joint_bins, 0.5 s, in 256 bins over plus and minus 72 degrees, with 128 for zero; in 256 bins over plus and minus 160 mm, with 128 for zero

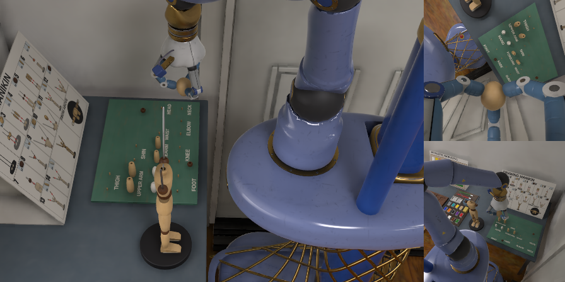R joints -83 19 -111 131 20 58 20, 333 -86 327, -1 0 -100, 50 -87 -1, 28, tips 0 -24 132, 19 10 132, -18 10 132. Torso joints 589. Base. Camera 315 808 1160, -4 -66 -75, -100 1 5

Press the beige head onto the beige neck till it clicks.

101 154 109 116 142 163 139 23 128 128 128 128 128 128 128 128 128 128 128 128 128
